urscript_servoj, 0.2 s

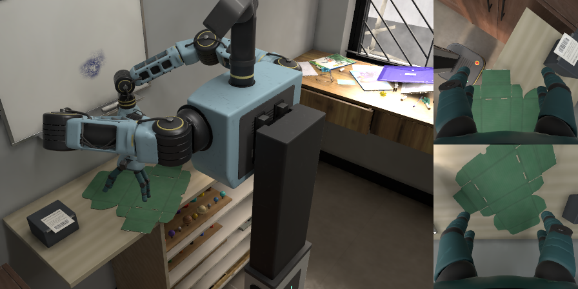R joints 102 -2 -121 63 -64 69 147, 523 25 1081, 0 0 -100, 0 100 0, 112, tips 19 -66 131, 19 66 131, -19 66 131, -19 -66 131. L joints 92 34 -117 115 -100 88 113, 366 184 1019, -6 37 -93, 86 49 14, 112, tips 19 66 131, 19 -66 131, -19 -66 131, -19 66 131. Torso joints 871. Base. Camera -519 763 1865, 55 -63 -55, -76 -65 0
servoj([1.7780, -0.0368, -2.1125, 1.0978, -1.1100, 1.2014, 2.5606]) # right
rq_move(0) # right
set_thumb([0.019, -0.066, 0.131]) # right
set_index([0.019, 0.066, 0.131]) # right
set_middle([-0.019, 0.066, 0.131]) # right
set_ring([-0.019, -0.066, 0.131]) # right
servoj([1.6044, 0.5981, -2.0480, 1.9989, -1.7369, 1.5309, 1.9681]) # left
rq_move(0) # left
set_thumb([0.019, 0.066, 0.131]) # left
set_index([0.019, -0.066, 0.131]) # left
set_middle([-0.019, -0.066, 0.131]) # left
set_ring([-0.019, 0.066, 0.131]) # left
set_torso([0.871])
set_base([0.000, 0.000, 0.0000])

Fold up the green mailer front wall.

servoj([1.7759, -0.0384, -2.1152, 1.0967, -1.1098, 1.1983, 2.5602]) # right
servoj([1.5982, 0.5516, -2.0268, 1.9959, -1.9282, 1.6655, 2.0139]) # left
set_torso([0.873])
